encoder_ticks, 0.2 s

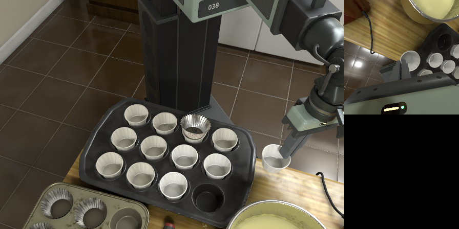R joints 8 48 -11 -90 -3, 608 -122 91, -2 -18 -98, -8 -98 18, 3. Torso joints 753. Camera 846 -535 729, -56 27 -78, 44 90 0
2134,48,1927,1025,2018,3,753

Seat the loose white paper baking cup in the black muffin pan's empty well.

2135,48,1929,1026,2017,0,762
